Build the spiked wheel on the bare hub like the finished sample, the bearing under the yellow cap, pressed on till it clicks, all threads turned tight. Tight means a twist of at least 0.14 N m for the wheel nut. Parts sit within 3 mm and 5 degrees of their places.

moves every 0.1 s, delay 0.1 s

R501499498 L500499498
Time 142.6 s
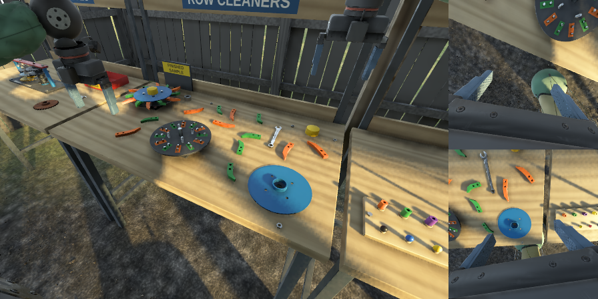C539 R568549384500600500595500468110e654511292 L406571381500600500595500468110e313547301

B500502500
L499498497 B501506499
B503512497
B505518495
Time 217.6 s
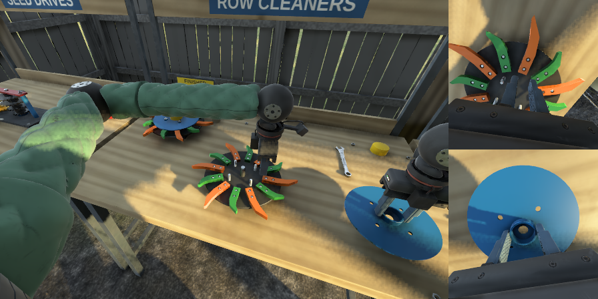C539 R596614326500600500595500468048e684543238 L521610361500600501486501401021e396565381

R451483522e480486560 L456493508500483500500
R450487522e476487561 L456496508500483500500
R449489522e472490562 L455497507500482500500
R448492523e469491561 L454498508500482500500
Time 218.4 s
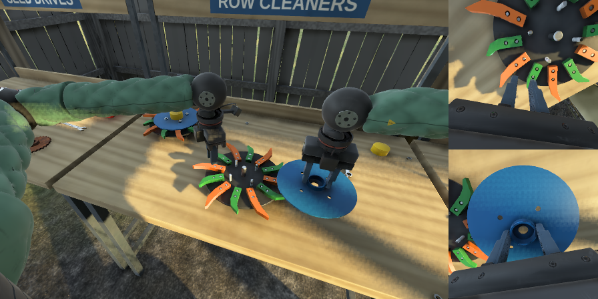C539 R556607344500600500595500468048e663533287 L485607368500600500535500406021e357563360

R450495522e458498548 L456499507500483501500
R451495522e456498545 L457499507500483501500
R451496522e456501542 L461500506500484500500
R451496522e454501540 L472503504500488500500
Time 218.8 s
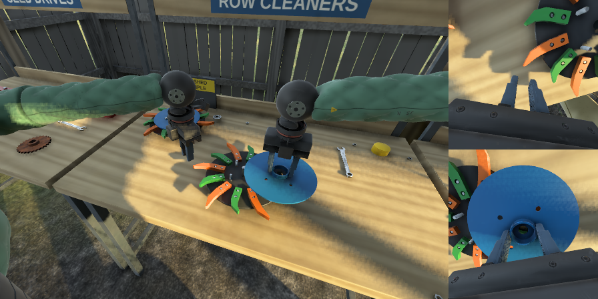C539 R534607355500600500595500468048e646531307 L466607372500600500558500419021e341561346

R455496521e457504535 L484506502500492501500
R467499516e467506526 L494504501
R480503510e478507517 L500500500500499500500
R493501504e490505508
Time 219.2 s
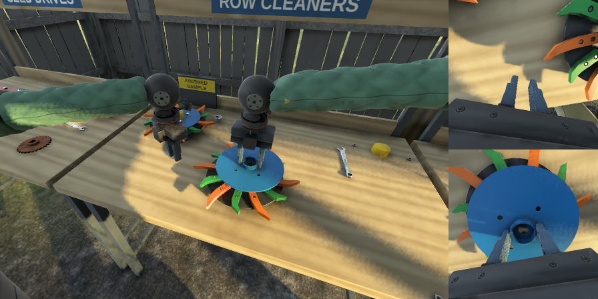C539 R514608364500600500595499468048e629531322 L456610374500600500571500430021e336562339

R499497500e495503504
Re497501502
hold
hold
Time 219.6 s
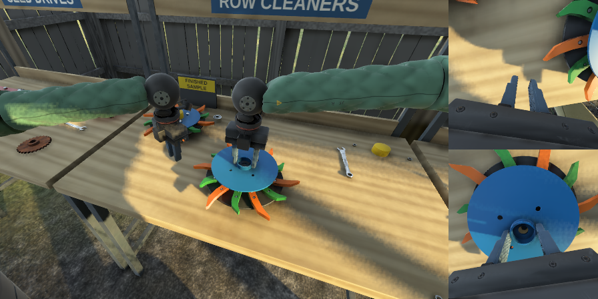C539 R510610366500600500595500468048e627532323 L456610374500600500571500430021e335562338

L500499499
R502495499 L501499498
R503495498 L502499498
hold
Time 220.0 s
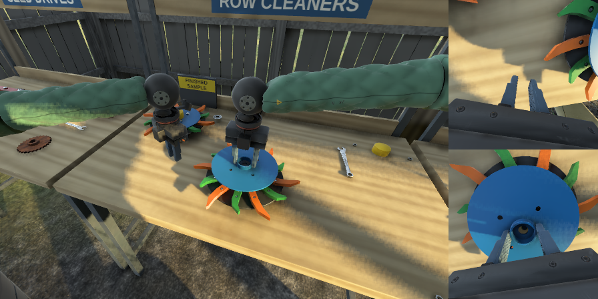C539 R510609366500600500595500468048e627531323 L456610374500600500571500430021e335561338

hold
R501496499
hold
R501498499
